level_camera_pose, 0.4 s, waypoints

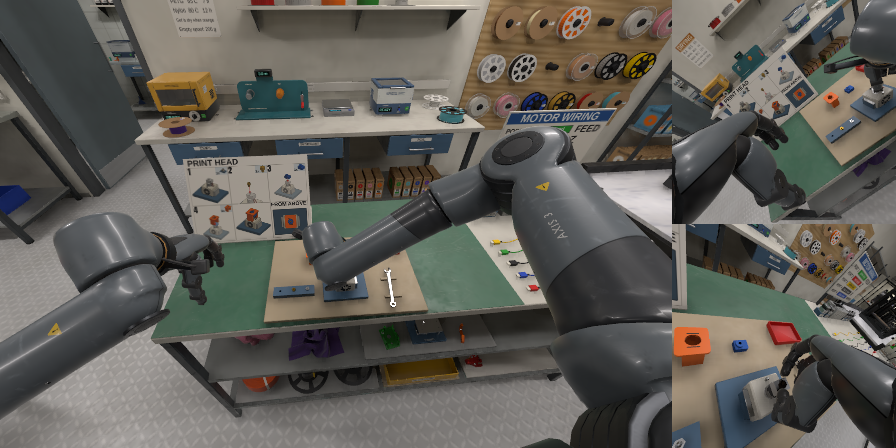R 29 565 455, -2 100 1, 71 1 71, 8, tips 18 29 108, 25 64 109, 6 44 75, -13 41 67. L -249 405 302, 0 100 0, 7 0 -100, 69, tips 17 -4 124, 27 -89 125, 6 -90 125, -13 -40 66. Camera 668, 0 66 75, 100 0 0
R507641364498600501571501571008t500500500i500500500m500500500r500500500 L438601326500600500507500400069t500500500i500500500m500500500r500500500

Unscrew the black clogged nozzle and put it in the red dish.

R507641363500600500600500502009m500500499 Lt500501500
